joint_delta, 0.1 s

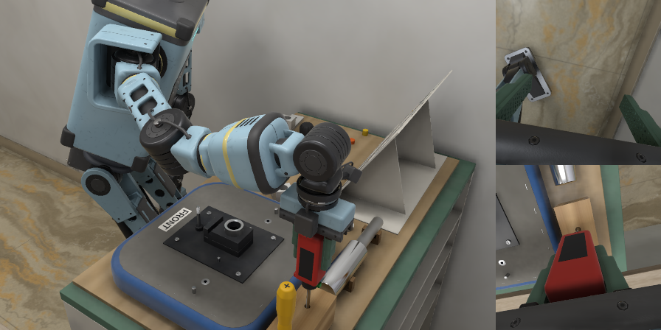R joints 102 67 -53 47 -113 108 -84, 460 -697 1047, -1 0 -100, 86 -50 -1, 42. L joints 20 10 -118 21 -4 -16 92, -24 279 341, -4 9 -100, 50 87 6, 110. Torso joints 448. Base. Camera 399 -1354 1648, -6 84 -54, 100 7 0

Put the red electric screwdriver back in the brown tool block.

R465509502516517475510490 L499499500497499502501500 B500500500
